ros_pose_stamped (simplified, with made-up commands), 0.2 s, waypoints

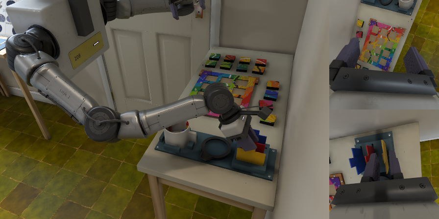R 766 -176 113, 58 0 -81, 0 -100 0, 22. L 460 163 365, 41 -54 -74, -91 -20 -36, 94. Base. Camera 803 -767 697, -36 70 -62, 91 40 -8
right_pose: {position: {x: 0.7659, y: -0.1765, z: 0.1129}, orientation: {x: -0.952, y: -0.002, z: -0.306, w: 0.001}}
right_gripper: {position: 0.0222}
left_pose: {position: {x: 0.4601, y: 0.1627, z: 0.3651}, orientation: {x: 0.688, y: -0.629, z: 0.356, w: 0.065}}
left_gripper: {position: 0.0940}
base: {forward: 0.0000, left: 0.0000, turn_left: 0.000}

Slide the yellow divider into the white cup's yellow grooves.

right_pose: {position: {x: 0.7761, y: -0.1764, z: 0.0989}, orientation: {x: -0.952, y: -0.002, z: -0.307, w: 0.002}}
left_pose: {position: {x: 0.4602, y: 0.1626, z: 0.3653}, orientation: {x: 0.688, y: -0.629, z: 0.357, w: 0.065}}
